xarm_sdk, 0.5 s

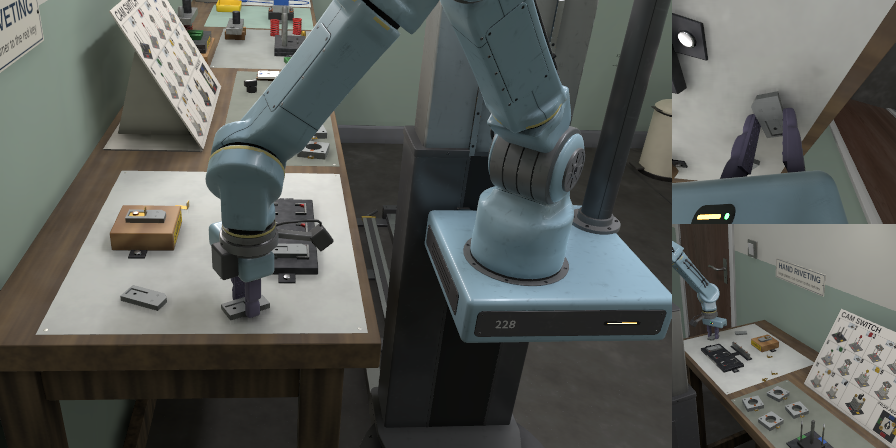R 259 -419 16, -1 0 -100, 88 47 -1, 27. Camera 950 -388 510, -87 9 -48, 8 100 5
arm.set_servo_cartesian([258.5, -418.9, 15.9, -179.6, -0.4, 118.3])
arm.set_gripper_position(318)

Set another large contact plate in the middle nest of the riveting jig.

arm.set_servo_cartesian([200.4, -403.6, 49.9, -179.6, -0.3, 109.3])
arm.set_gripper_position(2)
